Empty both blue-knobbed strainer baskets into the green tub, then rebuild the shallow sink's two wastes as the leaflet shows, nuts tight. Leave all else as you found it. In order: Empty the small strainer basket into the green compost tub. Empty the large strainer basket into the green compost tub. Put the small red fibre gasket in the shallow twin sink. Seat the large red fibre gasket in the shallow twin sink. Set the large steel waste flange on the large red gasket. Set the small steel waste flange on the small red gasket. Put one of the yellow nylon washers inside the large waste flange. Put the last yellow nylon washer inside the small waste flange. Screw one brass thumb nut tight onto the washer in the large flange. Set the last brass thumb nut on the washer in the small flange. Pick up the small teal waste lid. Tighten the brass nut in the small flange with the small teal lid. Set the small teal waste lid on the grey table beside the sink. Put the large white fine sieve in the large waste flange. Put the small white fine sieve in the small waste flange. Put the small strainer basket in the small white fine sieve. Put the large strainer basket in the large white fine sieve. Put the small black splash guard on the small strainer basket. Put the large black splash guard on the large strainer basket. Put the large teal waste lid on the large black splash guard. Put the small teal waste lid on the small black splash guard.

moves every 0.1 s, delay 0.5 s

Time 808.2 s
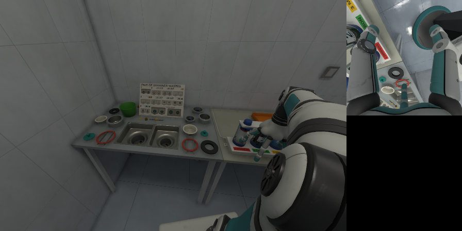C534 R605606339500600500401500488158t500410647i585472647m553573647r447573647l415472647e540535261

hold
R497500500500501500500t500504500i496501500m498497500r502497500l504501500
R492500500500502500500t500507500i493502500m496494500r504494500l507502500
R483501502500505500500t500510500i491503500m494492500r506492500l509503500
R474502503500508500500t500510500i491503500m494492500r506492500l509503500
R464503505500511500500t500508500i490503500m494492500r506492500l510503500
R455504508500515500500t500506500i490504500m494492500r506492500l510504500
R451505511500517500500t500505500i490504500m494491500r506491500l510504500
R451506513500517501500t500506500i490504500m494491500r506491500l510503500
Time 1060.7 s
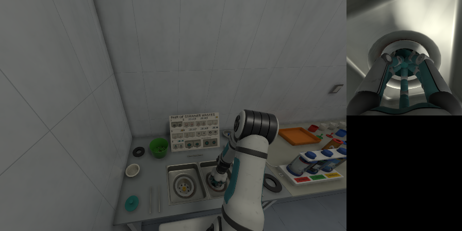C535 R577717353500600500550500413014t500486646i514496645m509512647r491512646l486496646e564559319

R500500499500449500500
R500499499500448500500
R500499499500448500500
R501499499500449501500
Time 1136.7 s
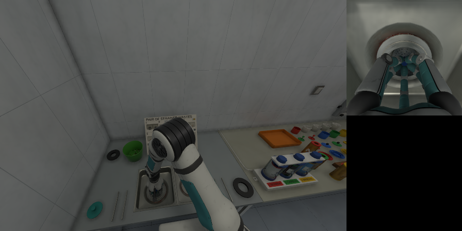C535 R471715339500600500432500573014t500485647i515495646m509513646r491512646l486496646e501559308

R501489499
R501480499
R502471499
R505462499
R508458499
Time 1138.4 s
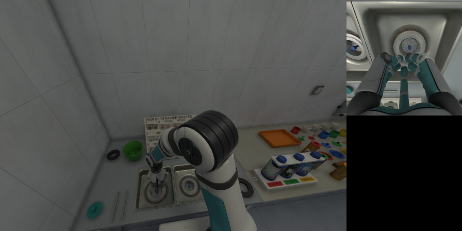C535 R477687339500600500432500573018t500483647i516495646m510514646r490514646l484495647e517543292

B499549501
B499550501
B500547500
B500540500
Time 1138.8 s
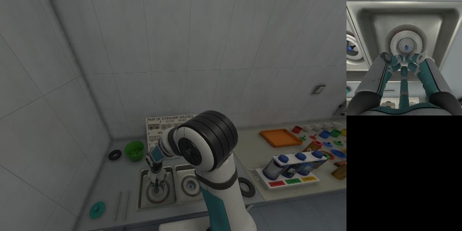C535 R476687339500600500432500573018t500483647i516495646m510514646r490514646l484495647e517544292

B500529500
B500516500
hold
hold
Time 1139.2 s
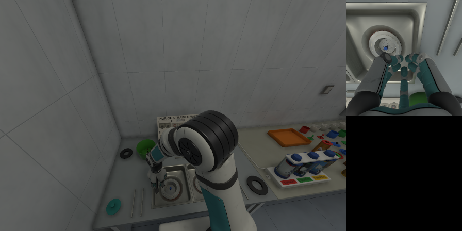C534 R477687339500600500432500573018t500483647i516495646m510514646r490514646l484495647e520543293

hold
hold
hold
hold
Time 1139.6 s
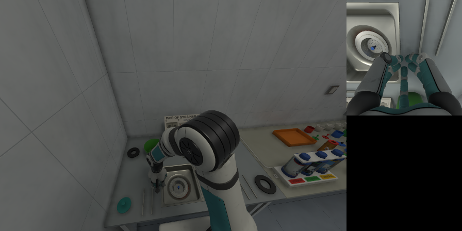C534 R478687339500600500432500573018t500483647i516495646m510514646r490514646l484495647e519543292

hold
hold
R497498501t500497499i503499500m502502500r498503500l497499500
R491497504500501500500t500493499i506498500m504505500r496506500l494498500
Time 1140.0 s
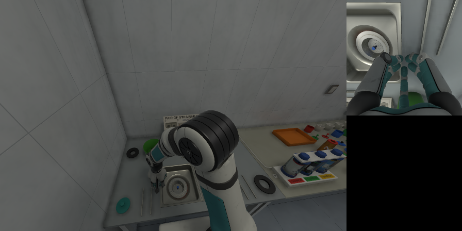C535 R477687339500600500432500573018t500483647i516495646m510514646r490514646l484495647e517543292

R483495509500502500500t500491500i509497500m506508500r494508500l491497500
R475493514500503500500t500489500i511496500m507509500r494509500l489497500
R467492519500504500500t500489500i511496500m507509500r493510500l489496500
R462490524500504500500t500489500i511496500m507510500r493510500l488496500
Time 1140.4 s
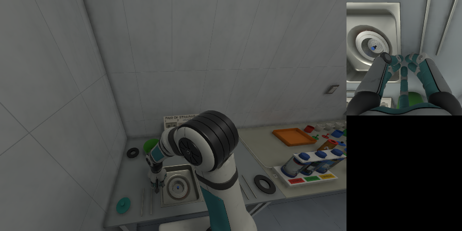C535 R477687339500600500432500573018t500483647i516495646m510514646r490514646l484495647e517543292

R461489528500504501500t500489500i511496500m507510500r493510500l489496500
R462489531501505501500t500489500i512496500m507510500r493510500l489496500
R464489533501505500500t500489500i512497500m507510500r493510500l489497500
R466488534500505500500t500489500i512497500m507510500r493509500l488497500
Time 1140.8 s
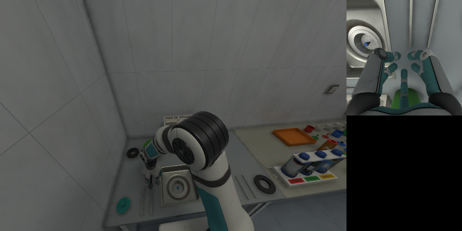C535 R469685343500600499434501575036t500473646i524492646m515521646r485521646l476492646e514545294

R468488536500505501500t500489500i511497500m507509500r493509500l488497500
R470489538501504501500t500489500i511496500m507509500r493509500l488496500
R472489539501504501500t500491500i510497500m506508500r494508500l490496500
R474489540501505501500t500494500
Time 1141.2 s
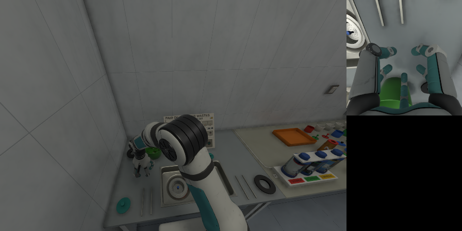C535 R450681357500600500440500580068t500458646i539487646m524534646r476534646l461487646e506552300

R475489540501505501500r498503500l497499500
R476490538501504500500
R477497535501504500500
R480506531501504501500
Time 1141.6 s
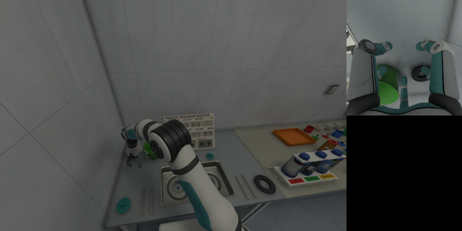C535 R435676374500600500445501584095t500444646i553483646m533545646r467545646l447483646e498562309

R486516522501503501500
R492524512501502501500
R497522505
R500514501500501501500
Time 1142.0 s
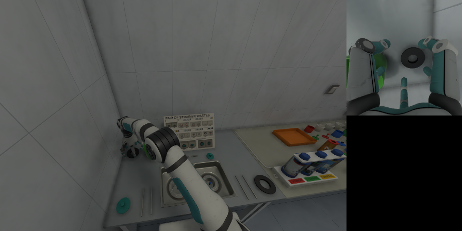C535 R426672389500600500451501587104t500440646i557482646m535548646r465548646l443481646e491577318

R501506500
hold
hold
hold
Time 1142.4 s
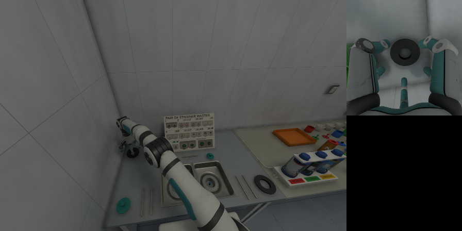C535 R419680399500600500455500589104t500440646i558482646m535549646r465548646l443481646e486596325

hold
hold
hold
R502499498
hold
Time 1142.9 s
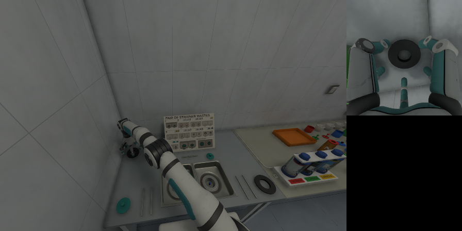C535 R418684400500600500456500590104t500440646i558482646m535549646r465548646l443481646e486599326

hold
R501501499
R501505499
R501510499
R501513500
R501513500
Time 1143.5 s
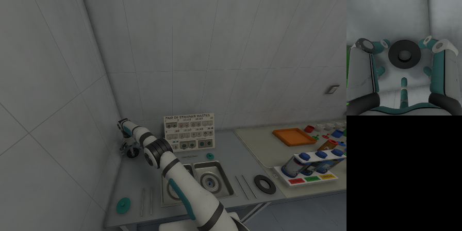C535 R419684400500600500456500590104t500440646i558482646m535549646r465548646l443481646e486598326

R502512499
R502509499
R502506499
R501503499
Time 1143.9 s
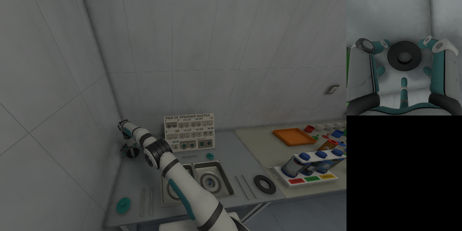C535 R418688400500600500456500590104t500440646i558482646m535549646r465548646l443481646e486600326

hold
hold
Rt500502500i498500500m499498500r501499500l502501500
Rt500505500i495501500m497496500r503496500l505502500
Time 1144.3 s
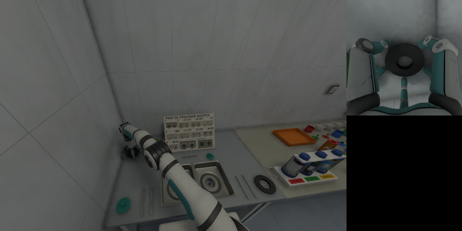C535 R419693400500600500456500590104t500440646i558482646m535549646r465548646l443481646e485603327

Rt500505500
Rt500505500i495502500m497496500r503496500l505501500
Rt500505500i495502500m497496500r503496500l505501500
Rt500500501i500500501m499500500r501500500l501500500
Rt500503500i495501500m497496500r503496500l505502500
Rt500507499i490503499m494492499r506492499l509503499
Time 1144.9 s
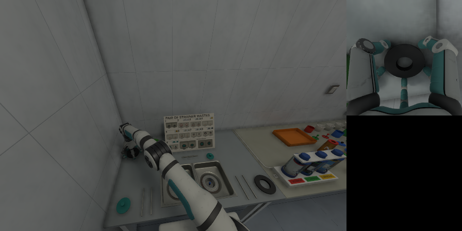C535 R418694400500600500456500590103t500441646i557482646m535548646r465548646l443482646e485604327

Rt500510498i486504498m492488498r508488498l513504498
R501496499l513504498
R502492499
R502488498
R502485498
R501486499i487505498
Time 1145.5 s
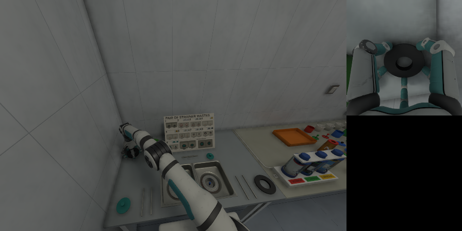C535 R418694400500600500456500590093t500446647i552483646m532544646r468544647l448483647e485604327

R501491499
R501495499
hold
hold
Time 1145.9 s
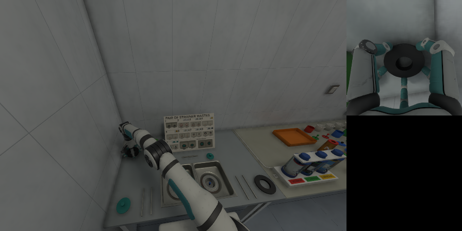C535 R419691400500600500456500590092t500446646i552483646m532544646r468544646l449483646e485602326

hold
R501494499
R501487499500501500500
R502475499
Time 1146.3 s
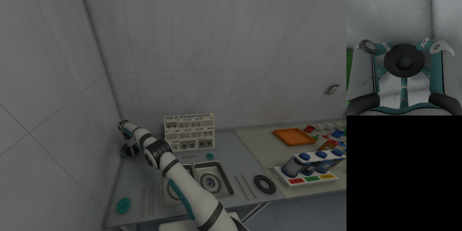C535 R418687400500600500456500590092t500446646i552483646m532544646r468544646l449483646e486600326

R504465498500502500500
R511459496500503500500
R519458493500504500500
R530468489500505500500
R539482486500506500500
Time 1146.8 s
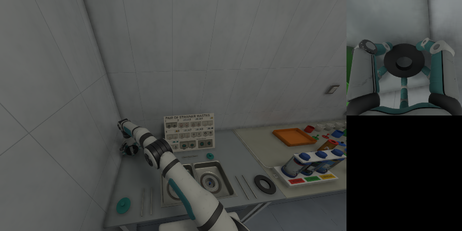C535 R418684400500600500457500590092t500446646i552483646m532544646r468544646l449483646e486599326

R546492484500506499500
R550497484500506499500
R551500483500506500500
R552500482500506500500
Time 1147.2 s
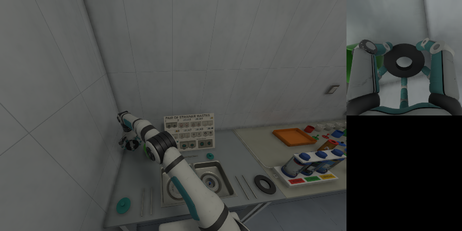C535 R423669399499600500460500592092t500446646i552483646m532544646r468544646l449483646e490587323

R552500482499506500500
R552500482499506499500
R551500483500506499500
R551500483500506500500
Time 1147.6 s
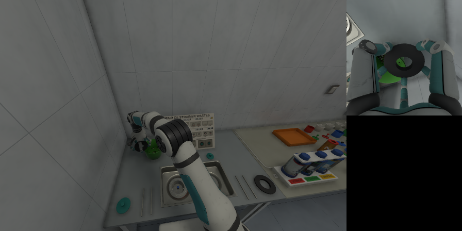C535 R441664392500600501469499595092t500446646i552483646m532544646r468544646l449483646e501566316

R552500482500506500500
R552500482500506499500
R551500483499506499500m493488498r508490498l512505498
R551500483499506499500
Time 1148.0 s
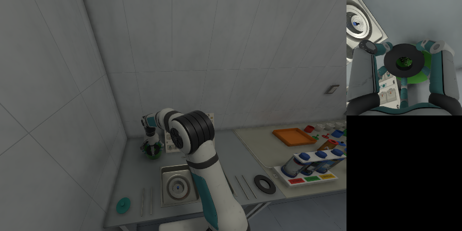C535 R464665385500600500478500598092t500446646i552483646m532544646r468544646l449483646e513554309

R551500483500506500500
R552500483500506500500
R552500483500506499500
R551500483500506499500
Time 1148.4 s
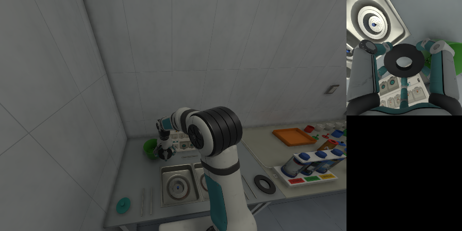C535 R489666377500600501488499599092t500446646i552483646m532544646r468544646l449483646e524545301

R551500483500507499500
R552500482500506499500
R552501482500506500500
R551501483500506500500
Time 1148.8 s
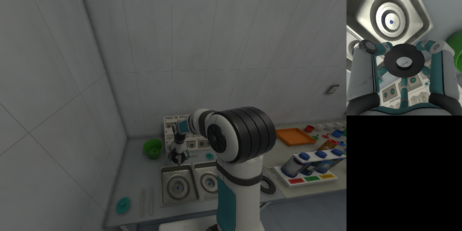C535 R511666369499600500498500600092t500446646i552483646m532544646r468544646l449484646e533540293

R551501483500506499500
R551502483500506499500
R547512484499506499500
R541524487499506499500
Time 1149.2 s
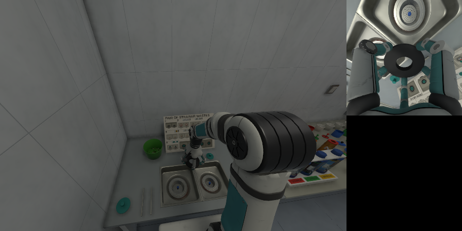C535 R534667362500600501507499600092t500446646i552483646m532544646r468544646l449484646e540538286

R528537492500505499500
R514546496500504499500
R505551498500503499500
R501552499500503499500
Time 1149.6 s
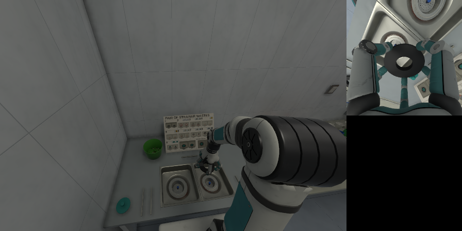C534 R556668355499600501517499599092t500446646i552483646m532544646r468544646l449484646e544536280

R500547500
R500540500501501500500
R500530499501501500500
R500522498
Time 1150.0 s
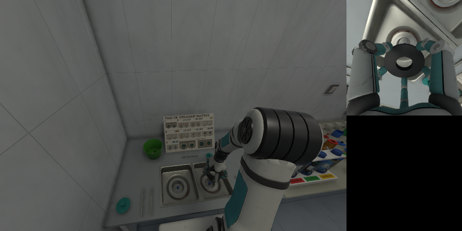C534 R566683351500600500523500597092t500446646i552483646m532544646r468544646l449484646e550540291

R500515499i488506498m492489498r507489498l512503498
R501510500
R501505499
R500503499
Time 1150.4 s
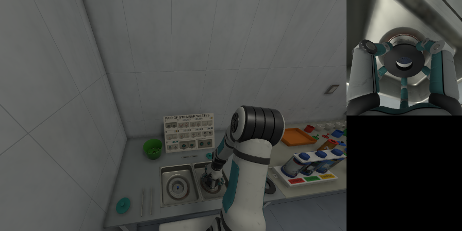C535 R566706351500600500526500596092t500446646i552483646m532544646r469544646l449484646e555549310

hold
hold
R500501499
R500499499
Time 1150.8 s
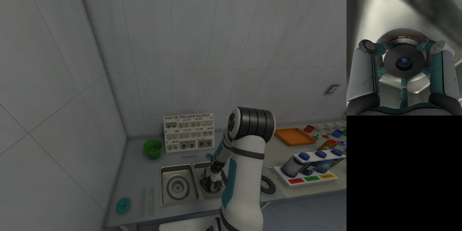C535 R566712351501600500527500596092t500446646i552483646m532544646r469543646l449483646e557554316

R500498499
R501498499
R501498499
hold
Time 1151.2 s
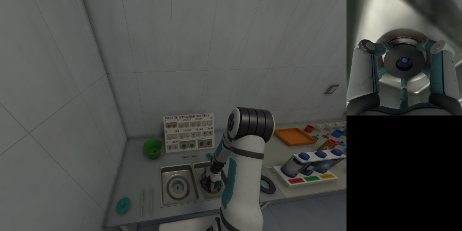C535 R566712351501600500527499596092t500446646i552484646m532544646r468543646l449483646e556554316

Ri487505498m493488498r508490499l511505499
hold
hold
hold
